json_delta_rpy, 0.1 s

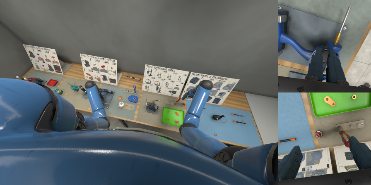R 511 -341 204, 0 0 -100, 0 100 0, 94. L 392 455 120, 0 -1 -100, -99 -11 0, 13. Base. Camera 94 14 936, 47 10 -88, 21 -98 0

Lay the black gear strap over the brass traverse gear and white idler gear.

{"left": {"position": {"x": -1.0, "y": 20.1, "z": -4.8}, "rotation": {"roll": 0.1, "pitch": 0.1, "yaw": 0.7}, "grip": 0.10}}
